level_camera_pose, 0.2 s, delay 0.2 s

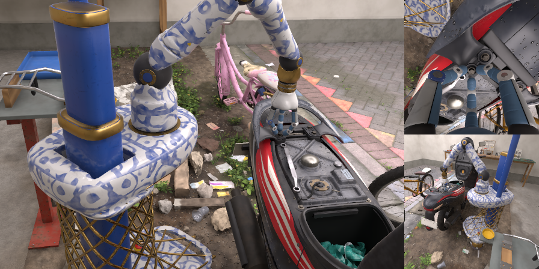R 286 646 1203, -1 100 0, 93 1 37, 20, tips 0 -18 147, 16 9 147, -16 9 146. Base. Camera 705, 1 49 87, 100 -3 0
R572661551499600500593501537020t500500500i500500500m500500500 B500500500

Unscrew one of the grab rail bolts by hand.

R572661551499600500583501445020m501500500
